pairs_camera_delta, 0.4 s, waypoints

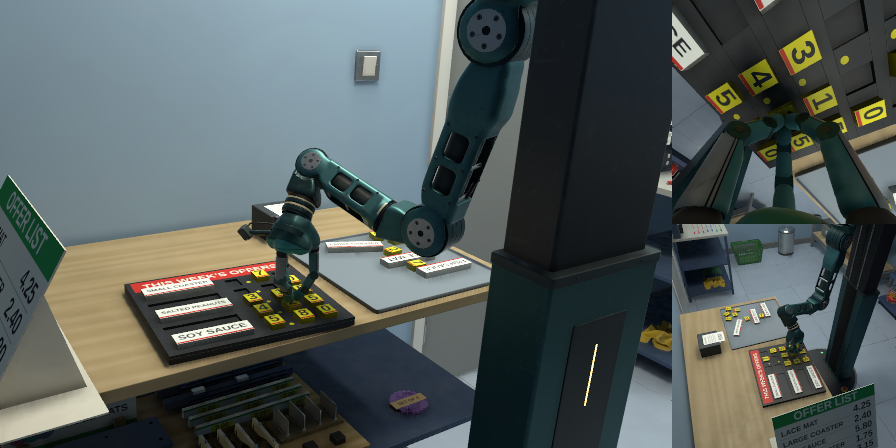R -85 132 1298, -5 95 32, 49 -26 84, 1, tips 0 -9 153, 8 5 153, -7 4 153. Base. Camera 1377, 5 -95 -32

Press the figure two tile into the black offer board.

position x=-1 y=+15 z=+4 grip=-1 thumb thumb_x=+0 thumb_y=+6 thumb_z=-2 index index_x=-8 index_y=-5 index_z=-4 middle middle_x=+9 middle_y=-5 middle_z=-4 | base forward=+0 left=+0 turn_left=+0.0
